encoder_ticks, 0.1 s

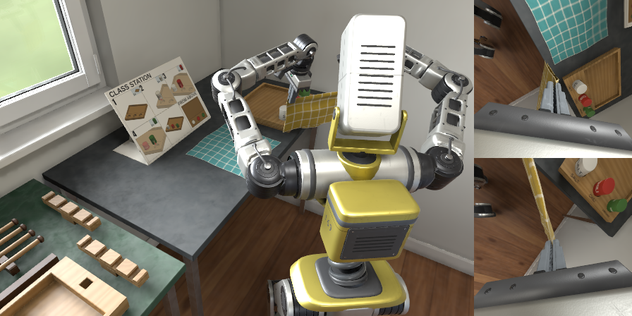R joints 112 33 -89 76 -82 95 -60, 545 -175 1116, 24 6 -97, 94 23 25, 3. L joints 115 19 -87 84 -82 101 -12, 484 65 1115, 23 6 -97, 94 23 24, 3. Torso joints 372. Base. Camera -584 340 1660, 80 -6 -60, -7 -100 0
3328,2427,1040,2912,1119,3132,1367,3,3351,2269,1055,2999,1118,3192,1914,3,372,0,0,2048

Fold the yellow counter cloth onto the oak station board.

3328,2428,1040,2912,1118,3133,1367,5,3352,2267,1054,2997,1118,3194,1914,4,372,53,-3,1974
